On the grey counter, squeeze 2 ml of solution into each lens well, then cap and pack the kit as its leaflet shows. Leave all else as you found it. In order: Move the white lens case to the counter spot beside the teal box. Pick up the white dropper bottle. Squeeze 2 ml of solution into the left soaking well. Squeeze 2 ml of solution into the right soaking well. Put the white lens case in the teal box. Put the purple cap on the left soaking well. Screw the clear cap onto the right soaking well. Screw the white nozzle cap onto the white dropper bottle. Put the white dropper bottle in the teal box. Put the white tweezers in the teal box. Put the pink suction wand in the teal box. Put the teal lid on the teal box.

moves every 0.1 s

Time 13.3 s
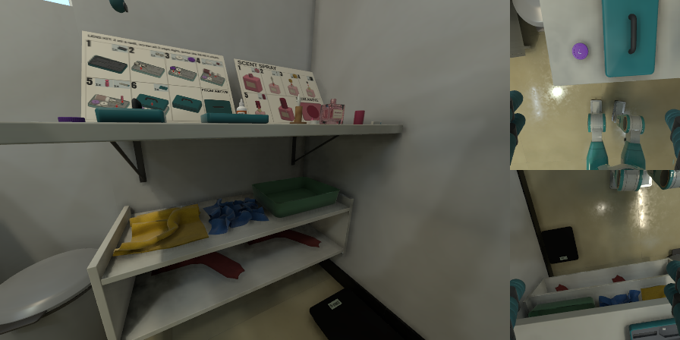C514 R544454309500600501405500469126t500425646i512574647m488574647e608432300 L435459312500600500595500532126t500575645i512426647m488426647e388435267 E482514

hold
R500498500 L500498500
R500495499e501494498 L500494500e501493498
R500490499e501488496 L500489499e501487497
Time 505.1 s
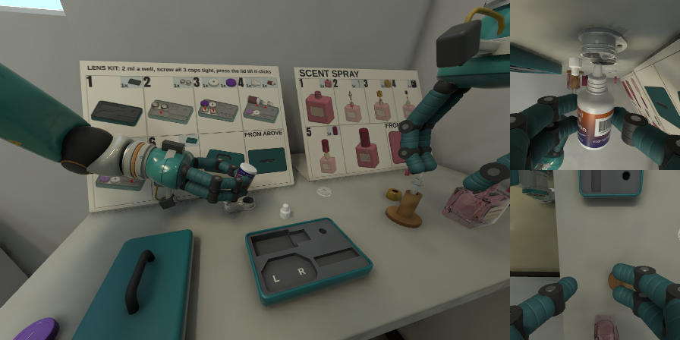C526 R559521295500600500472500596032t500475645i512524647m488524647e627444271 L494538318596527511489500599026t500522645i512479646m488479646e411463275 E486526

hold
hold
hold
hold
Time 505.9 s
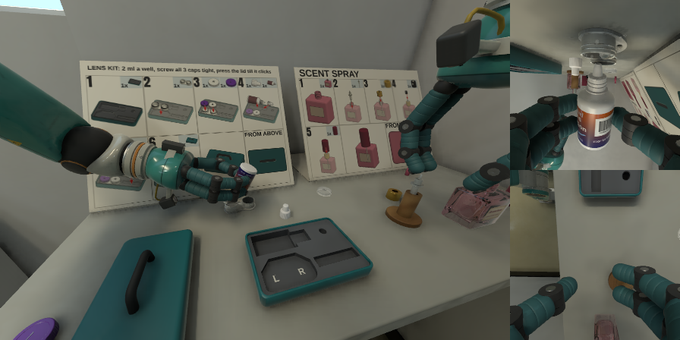C526 R559521295500600500472500596032t500475645i512524647m488524647e627444271 L494538318596527511489500599026t500522645i512479646m488479646e411463275 E486526

hold
hold
hold
hold
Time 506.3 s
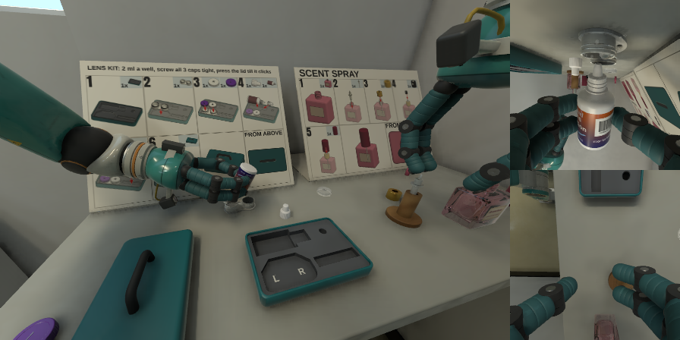C526 R559521295500600500472500596032t500475645i512524647m488524647e627444271 L494538318596527511489500599026t500522645i512479646m488479646e411463275 E486526

hold
hold
hold
hold
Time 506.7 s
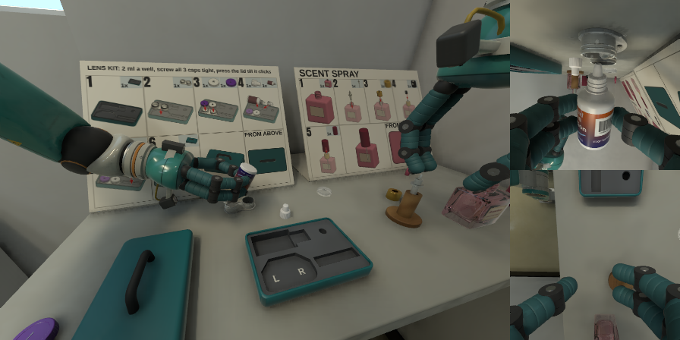C526 R559521295500600500472500596032t500475645i512524647m488524647e627444271 L494538318596527511489500599026t500522645i512479646m488479646e411463275 E486526

hold
hold
hold
hold
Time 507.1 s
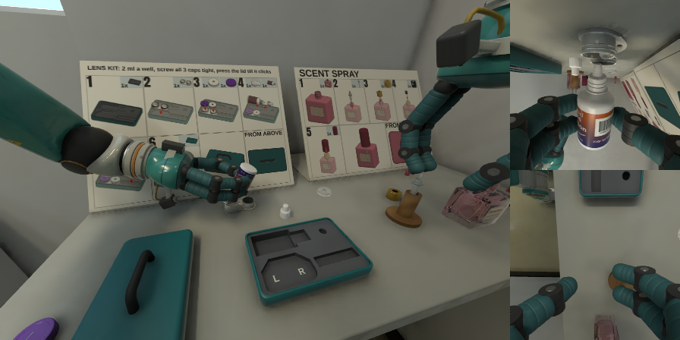C526 R559521295500600500472500596032t500475645i512524647m488524647e627444271 L494538318596527511489500599026t500522645i512479646m488479646e411463275 E486526

hold
hold
hold
hold
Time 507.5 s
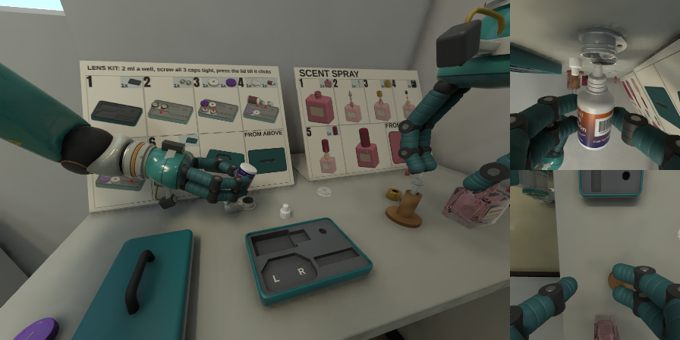C526 R559521295500600500472500596032t500475645i512524647m488524647e627444271 L494538318596527511489500599026t500522645i512479646m488479646e411463275 E486526

hold
hold
hold
hold
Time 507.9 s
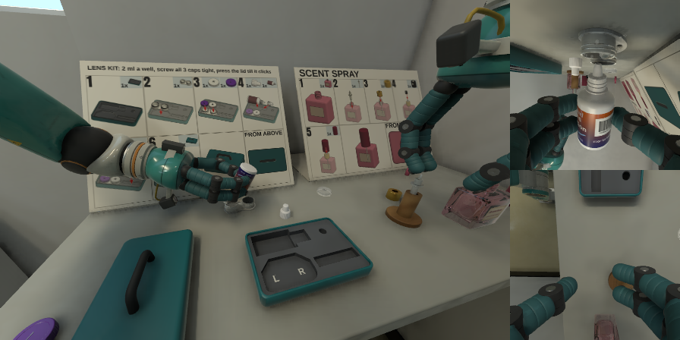C526 R559521295500600500472500596032t500475645i512524647m488524647e627444271 L494538318596527511489500599026t500522645i512479646m488479646e411463275 E486526

hold
hold
hold
hold
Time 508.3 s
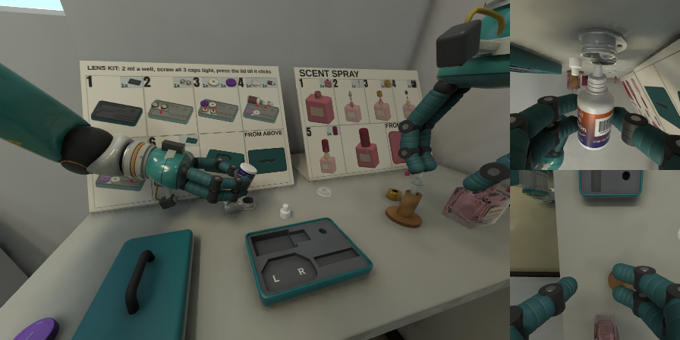C526 R559521295500600500472500596032t500475645i512524647m488524647e627444271 L494538318596527511489500599026t500522645i512479646m488479646e411463275 E486526

hold
hold
hold
hold
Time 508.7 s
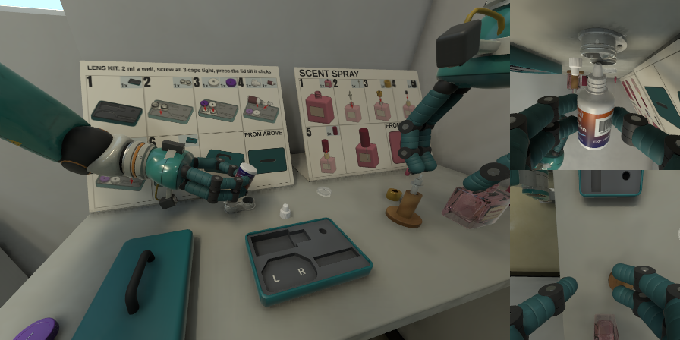C526 R559521295500600500472500596032t500475645i512524647m488524647e627444271 L494538318596527511489500599026t500522645i512479646m488479646e411463275 E486526

hold
hold
hold
hold
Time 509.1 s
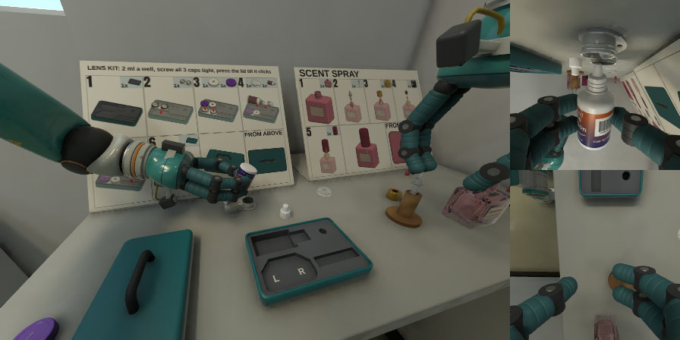C526 R559521295500600500472500596032t500475645i512524647m488524647e627444271 L494538318596527511489500599026t500522645i512479646m488479646e411463275 E486526

hold
hold
hold
hold
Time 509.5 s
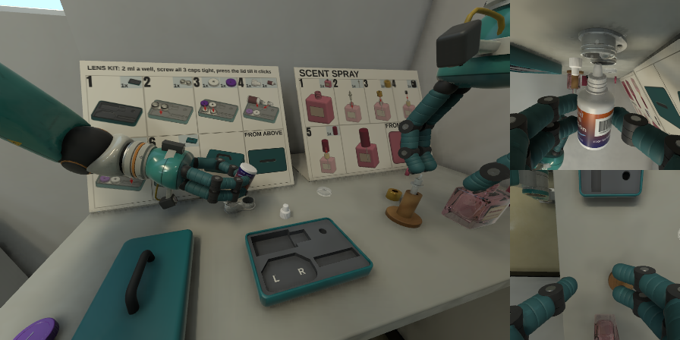C526 R559521295500600500472500596032t500475645i512524647m488524647e627444271 L494538318596527511489500599026t500522645i512479646m488479646e411463275 E486526

hold
hold
hold
hold
